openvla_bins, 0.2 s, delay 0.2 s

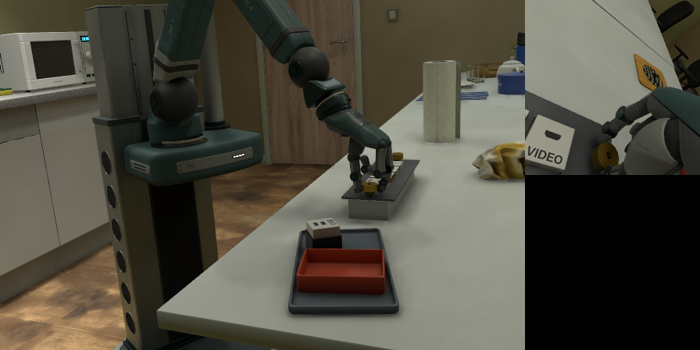R 190 18 938, 8 97 25, 71 12 -70, 7, tips 4 31 125, 27 61 126, 7 44 70. Base. Camera 318, -8 -97 -24

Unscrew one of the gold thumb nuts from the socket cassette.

128 128 128 128 128 128 14 124 122 129 132 134 129 128 128 128 128 128 128
